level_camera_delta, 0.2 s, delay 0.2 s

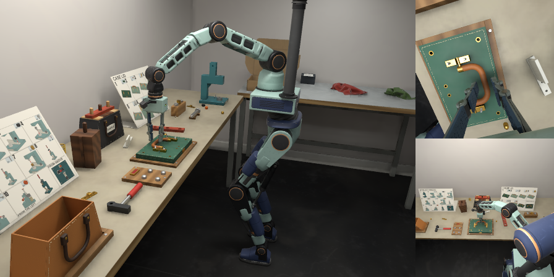R -214 570 1523, 0 100 0, -97 0 26, 34. Base. Camera 638, 1 35 94, 100 -4 0

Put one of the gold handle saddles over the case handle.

R521455564500518499500 B500500500
